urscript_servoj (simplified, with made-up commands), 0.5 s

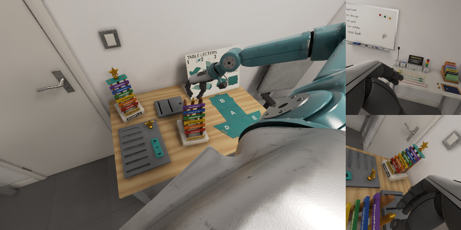R joints 29 102 -52 115 97 -26 -11, 373 -442 1050, 1 0 -100, 92 39 1, 20, tips 16 30 124, 21 64 125, 4 65 125. L joints 26 119 -5 138 -118 89 -22, 381 485 1345, 75 14 -64, 15 -99 -4, 96, tips 15 12 123, 21 -106 124, 4 -106 125. Torso joints 428. Base. Head -42 51. Camera 90 -51 1480, 47 -42 -77, -67 -75 0
right: servoj([0.5096, 1.7787, -0.9088, 2.0006, 1.6925, -0.4482, -0.1981])
right: rq_move(202)
right: set_thumb([0.016, 0.030, 0.124])
right: set_index([0.021, 0.064, 0.125])
right: set_middle([0.004, 0.065, 0.125])
left: servoj([0.4537, 2.0773, -0.0959, 2.4025, -2.0626, 1.5532, -0.3772])
left: rq_move(0)
left: set_thumb([0.015, 0.012, 0.123])
left: set_index([0.021, -0.106, 0.124])
left: set_middle([0.004, -0.106, 0.125])
set_torso([0.428])
set_base([0.000, 0.000, 0.0000])
set_head([-0.7291, 0.8866])

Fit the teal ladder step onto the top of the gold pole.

right: servoj([0.5142, 1.7828, -0.9007, 2.0036, 1.6992, -0.4588, -0.1966])
right: set_thumb([0.015, 0.029, 0.125])
set_base([0.000, 0.000, -0.0002])
